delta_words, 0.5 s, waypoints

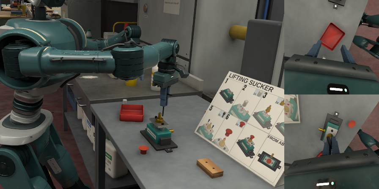R 101 377 1069, -1 100 1, -58 1 -82, 4. L -18 359 1339, 7 98 -19, -92 0 -38, 64. Base. Camera 547, 1 31 95, 100 -5 0

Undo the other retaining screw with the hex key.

R right 2 down 22 near 4 cw 4 close 4 L right 0 B499500500
